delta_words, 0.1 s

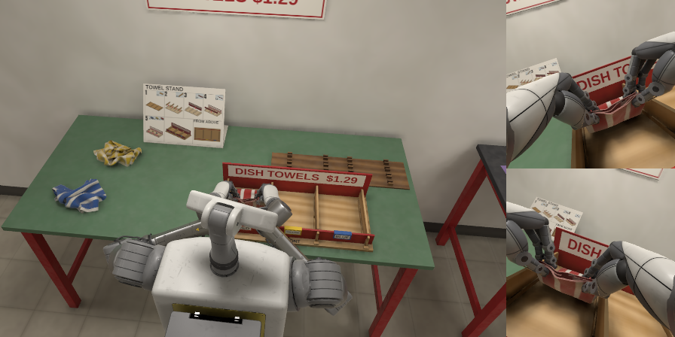R 42 1254 1107, -32 86 40, 9 -39 92, 2, tips 16 37 136, 27 54 136, 7 55 137, -11 52 132. L -55 1255 1116, 40 86 33, -9 39 -92, 1, tips 16 -37 136, 25 -54 136, 6 -54 137, -11 -52 132. Base. Camera 1363, 1 70 72, 100 -1 0

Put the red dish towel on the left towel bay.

R left 1 down 15 near 11 tipaway 0 close 2t503521493i496489495m499492496r500499500 L left 1 down 14 near 10 close 1t503480494i498511495m500508496r500500500 B500500500
